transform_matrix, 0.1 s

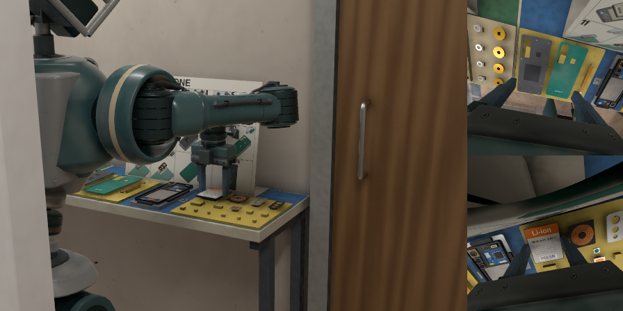R 491 -91 28, 0 0 -100, -2 -100 0, 62. L 426 261 118, 0 0 -100, 1 -100 0, 110. Base. Camera -867 -924 527, 84 48 -25, 49 -87 -1
right matrix: 1.000 -0.024 -0.001 0.491 -0.024 -1.000 0.004 -0.091 -0.001 -0.004 -1.000 0.028; gripper: 0.062
left matrix: 1.000 0.005 0.005 0.426 0.005 -1.000 0.003 0.261 0.005 -0.003 -1.000 0.118; gripper: 0.110
base: 0.000 0.000 0.000

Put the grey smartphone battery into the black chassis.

right matrix: 1.000 -0.024 0.000 0.490 -0.024 -1.000 0.004 -0.090 -0.001 -0.004 -1.000 0.031; gripper: 0.059
left matrix: 1.000 0.005 0.005 0.426 0.005 -1.000 0.003 0.260 0.005 -0.003 -1.000 0.118
